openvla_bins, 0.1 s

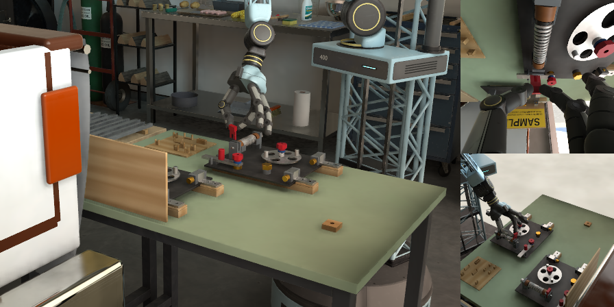R 18 -93 1990, -25 95 -21, 86 12 -50, 10, tips 0 -20 176, 30 94 176, 0 14 178, -30 94 176. Base. Camera 674, 2 -95 -32

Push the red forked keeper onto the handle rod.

129 128 128 127 128 129 1 128 128 128 128 128 128 128 128 128 128 128 128 128 128 128
